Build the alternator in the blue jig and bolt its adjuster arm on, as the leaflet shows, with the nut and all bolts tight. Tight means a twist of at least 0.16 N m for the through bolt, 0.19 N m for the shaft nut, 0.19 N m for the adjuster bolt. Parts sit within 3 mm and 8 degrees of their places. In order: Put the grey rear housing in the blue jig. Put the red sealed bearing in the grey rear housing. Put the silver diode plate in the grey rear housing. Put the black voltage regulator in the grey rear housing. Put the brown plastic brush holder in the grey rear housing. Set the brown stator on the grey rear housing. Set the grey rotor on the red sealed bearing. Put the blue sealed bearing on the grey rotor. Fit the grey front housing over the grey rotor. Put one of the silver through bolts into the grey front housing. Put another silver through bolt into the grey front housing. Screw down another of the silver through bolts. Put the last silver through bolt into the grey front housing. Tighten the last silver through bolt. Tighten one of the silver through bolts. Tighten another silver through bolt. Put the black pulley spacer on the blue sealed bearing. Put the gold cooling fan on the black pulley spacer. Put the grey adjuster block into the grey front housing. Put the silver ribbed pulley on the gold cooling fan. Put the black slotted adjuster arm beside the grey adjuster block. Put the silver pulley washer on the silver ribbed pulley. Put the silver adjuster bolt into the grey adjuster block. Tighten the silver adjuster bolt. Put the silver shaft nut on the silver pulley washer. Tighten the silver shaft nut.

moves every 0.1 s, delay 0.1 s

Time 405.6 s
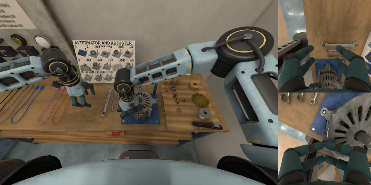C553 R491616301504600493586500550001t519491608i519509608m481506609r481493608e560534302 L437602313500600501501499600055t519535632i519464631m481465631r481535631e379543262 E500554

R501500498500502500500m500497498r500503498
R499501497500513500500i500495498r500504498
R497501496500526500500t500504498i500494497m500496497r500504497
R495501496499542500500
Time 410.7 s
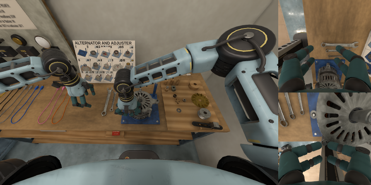C553 R489616300501600491598500518011t519487609i519514609m481514609r481487609e560535302 L437603313500600501501499600055t519535632i519464631m481465631r481535631e379543262 E500554

R505501501500470500500e499500500
Re499500500
hold
hold
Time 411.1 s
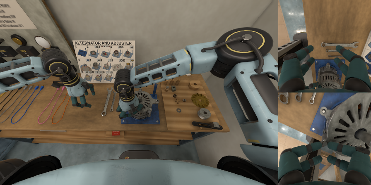C553 R491616300504600492587500550011t519487609i519514609m481514609r481487609e560535302 L437603313500600501501499600055t519535632i519464631m481465631r481535631e379543262 E500554

hold
hold
R501499499501500500500t500505500i500495499m500496500r500505500
Ri500495499
R502499499t500505500i500495500m500495500
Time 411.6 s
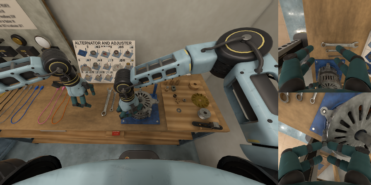C553 R491616301504600492587500550007t519489609i519512609m481512609r481489609e560535302 L437603313500600501501499600055t519535632i519464631m481465631r481535631e379543262 E500554

Rt500501500i500495500m500495500r500505500
Rt500499500i500501500m500495500r500505500
Rm500495500
Rt500503498i500496498m500497498r500503498
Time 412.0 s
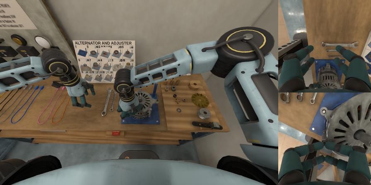C553 R491616301504600493586500550002t519491609i519509609m481507609r481494609e561534302 L437603313500600501501499600055t519535632i519464631m481465631r481535631e379543262 E500554

Rr500502497
Ri500495498m500498497
R501500499500502500500t500503499i500496498r500503497
R499501498500512500500t500504498i500495497m500497497
R497501496500526500500m500496497r500504497
R494501496500542500500i500494496
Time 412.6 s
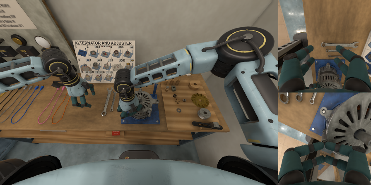C553 R491616301504600493588500547001t519492609i519508608m481507608r481494608e560534302 L437603313500600501501499600055t519535632i519464631m481465631r481535631e379543262 E500554

R492501496500555500500t500505497i500493496m500495497r500505496
R491501498500563501500
R490501500500566501500i500492495m500494496r500506496e495492498
R490501502499567501500e494489497
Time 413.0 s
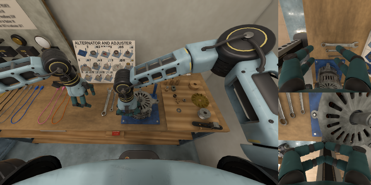C553 R488616300500600492600500494000t519492609i519508608m481506608r481494608e560533301 L437603313500600501501499600055t519535632i519464631m481465631r481535631e379543262 E500554

R491501504499568501500t500506496i500491494m500493495r500507495
R492501506500568501500
R493501507500568500500t500507495i500490493m500492494r500508494
R495501508500568500500
